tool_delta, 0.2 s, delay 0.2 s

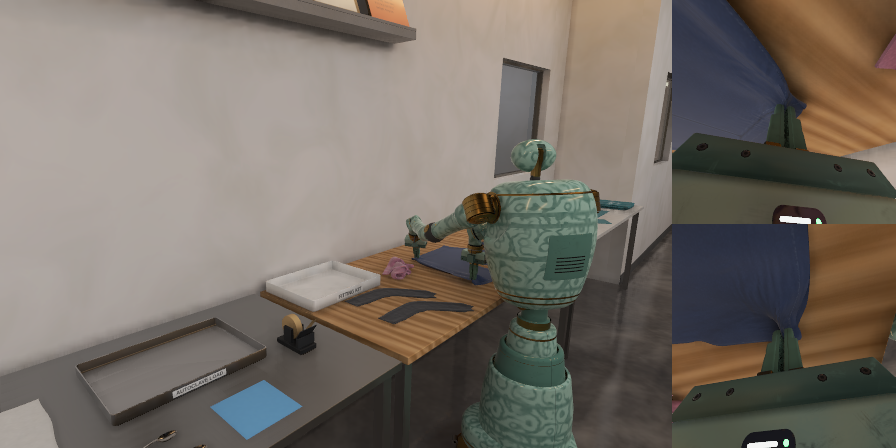R 625 668 1842, -1 100 0, 71 1 -70, 4. L 435 677 2204, 16 93 34, -90 0 43, 3. Base. Camera 706, 0 22 98, 100 1 0

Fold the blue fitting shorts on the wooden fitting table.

R524499457499496500499 L480495481498499499499 B500500500
